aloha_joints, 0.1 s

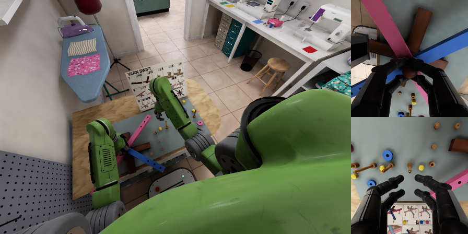R joints -10 -18 73 59 117 151 37, 474 -126 149, 0 0 -100, -2 100 0, 22, tips 18 -19 147, 18 19 146, -18 19 146, -18 -19 146. L joints -6 -50 91 61 135 129 -30, 394 159 105, 0 -1 -100, 99 17 -1, 0, tips 22 3 143, 18 -11 145, -18 -3 143, -18 7 144. Torso joints 660. Base. Camera 93 -28 781, 47 -21 -86, -42 -91 0
[-0.111, -0.869, 1.594, 1.065, 2.349, 2.246, -0.523, 0.00, 0.022, 0.003, 0.143, 0.018, -0.011, 0.145, -0.018, -0.003, 0.143, -0.018, 0.007, 0.144, -0.181, -0.323, 1.282, 1.033, 2.049, 2.632, 0.639, 0.17, 0.018, -0.019, 0.147, 0.018, 0.019, 0.146, -0.018, 0.019, 0.146, -0.018, -0.019, 0.146, 0.660, 0.000, 0.000, 0.000]

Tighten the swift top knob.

[-0.110, -0.868, 1.593, 1.066, 2.347, 2.248, -0.513, 0.00, 0.018, -0.004, 0.140, 0.018, 0.007, 0.137, -0.018, 0.009, 0.137, -0.018, -0.007, 0.138, -0.181, -0.323, 1.282, 1.033, 2.048, 2.632, 0.639, 0.18, 0.018, -0.019, 0.147, 0.018, 0.019, 0.146, -0.018, 0.019, 0.147, -0.018, -0.019, 0.146, 0.659, 0.000, 0.000, 0.000]
